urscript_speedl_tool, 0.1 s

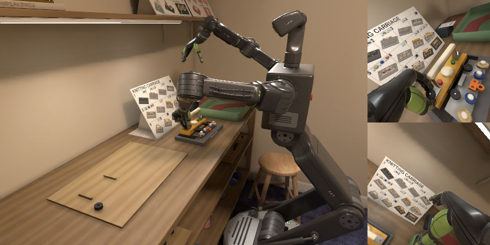R 46 190 1443, 0 100 0, -89 0 45, 96, tips 15 -12 123, 21 106 124, 4 106 125, -13 107 122, -28 104 102. L 7 495 1206, 18 98 10, 49 0 -87, 24, tips 16 -27 124, 24 -65 125, 7 -66 125, -10 -42 58, -22 -41 53. Base. Camera 574, -1 37 93, 100 1 0

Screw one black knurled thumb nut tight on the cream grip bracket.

speedl(in_tool([0.000, 0.000, 0.000, 0.00, 0.00, 0.00]), a=5) # right
rq_move(0) # right
set_thumb([0.000, 0.000, 0.000]) # right
set_index([0.000, 0.000, 0.000]) # right
set_middle([0.000, 0.000, 0.000]) # right
set_ring([0.000, 0.000, 0.000]) # right
set_little([0.000, 0.000, 0.000]) # right
speedl(in_tool([0.000, 0.000, 0.000, 0.00, 0.00, 0.00]), a=5) # left
rq_move(176) # left
set_thumb([0.000, 0.000, 0.000]) # left
set_index([0.000, 0.000, 0.000]) # left
set_middle([0.000, 0.000, 0.000]) # left
set_ring([0.000, 0.000, 0.000]) # left
set_little([0.000, 0.000, 0.000]) # left
set_base([0.000, 0.000, 0.00])
